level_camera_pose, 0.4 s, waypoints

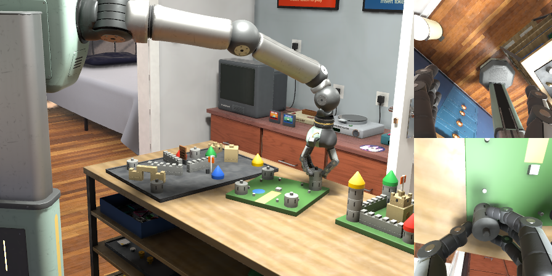R 352 537 1591, -5 100 3, -88 -6 47, 33, tips 0 -23 144, 23 13 145, 0 28 148, -23 16 145. L -684 189 1935, 0 100 0, 99 0 -11, 126, tips 0 76 145, 23 -74 147, 0 -74 147, -23 -74 147. Base. Camera 613, 0 26 96, 100 -1 0
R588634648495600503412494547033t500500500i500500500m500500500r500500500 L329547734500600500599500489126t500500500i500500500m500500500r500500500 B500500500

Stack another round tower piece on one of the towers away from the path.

R588634648494600503412494547033t500499500i500501500m500501500r500501500
